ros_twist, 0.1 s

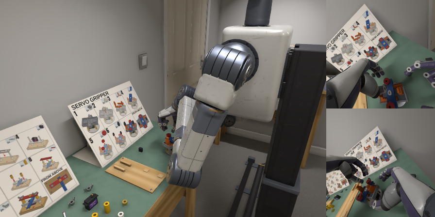R 313 -84 75, 25 92 -30, 96 -27 0, 67, tips 15 5 124, 23 88 125, 6 87 125, -10 40 66, -21 39 59. L 370 -12 110, 0 0 -100, -100 4 0, 27, tips 15 -26 124, 24 -67 125, 6 -68 125, -10 -40 66, -22 -39 60. Base. Camera -71 757 596, 48 -78 -39, -86 -52 -1

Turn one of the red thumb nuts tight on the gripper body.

right_twist: {linear: {x: 0.000, y: 0.003, z: -0.003}, angular: {x: 0.07, y: -0.05, z: -0.09}}
right_gripper: {position: 0.067}
right_thumb: {thumb_x: 0.000, thumb_y: 0.000, thumb_z: 0.000}
right_index: {index_x: 0.000, index_y: 0.000, index_z: 0.000}
right_middle: {middle_x: 0.000, middle_y: 0.000, middle_z: 0.000}
right_ring: {ring_x: 0.000, ring_y: 0.000, ring_z: 0.000}
right_little: {little_x: 0.000, little_y: 0.000, little_z: 0.000}
left_twist: {linear: {x: 0.000, y: 0.000, z: 0.000}, angular: {x: 0.00, y: 0.00, z: 0.00}}
left_gripper: {position: 0.027}
left_thumb: {thumb_x: 0.000, thumb_y: 0.000, thumb_z: 0.000}
left_index: {index_x: 0.000, index_y: 0.000, index_z: 0.000}
left_middle: {middle_x: 0.000, middle_y: 0.000, middle_z: 0.000}
left_ring: {ring_x: 0.000, ring_y: 0.000, ring_z: 0.000}
left_little: {little_x: 0.000, little_y: 0.000, little_z: 0.000}
cmd_vel: {linear: {x: 0.000, y: 0.000}, angular: {z: 0.00}}
